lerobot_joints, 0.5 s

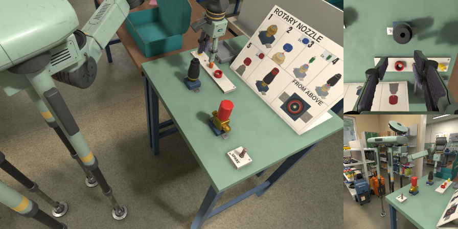R joints -23 106 72 98 71 105 121, 649 -230 1004, 0 0 -100, 35 94 0, 49. Torso joints 618. Base. Camera 22 -611 1543, 46 40 -79, 69 -72 4
{"j1.pos": -22.9, "j2.pos": 106.1, "j3.pos": 72.1, "j4.pos": 97.5, "j5.pos": 71.0, "j6.pos": 104.9, "j7.pos": 120.6, "grip.pos": 41, "t1.pos": 617.9, "forward.pos": 0.0, "left.pos": 0.0, "turn_left.pos": 0.0}

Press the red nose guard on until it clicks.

{"j1.pos": -16.4, "j2.pos": 100.4, "j3.pos": 80.4, "j4.pos": 87.0, "j5.pos": 80.2, "j6.pos": 99.6, "j7.pos": 131.6, "grip.pos": 41, "t1.pos": 618.0, "forward.pos": 0.0, "left.pos": 0.1, "turn_left.pos": 0.0}
